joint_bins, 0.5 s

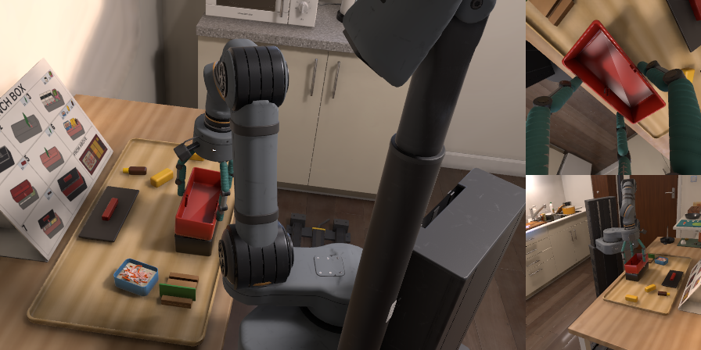R joints -43 78 11 115 -10 61 0, 443 -49 915, 8 5 -100, 81 58 9, 113. Torso joints 666. Base. Camera -215 601 1672, 50 -63 -59, -75 -66 7

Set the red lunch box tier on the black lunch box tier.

125 118 135 119 109 134 150 199 128 128 128 128
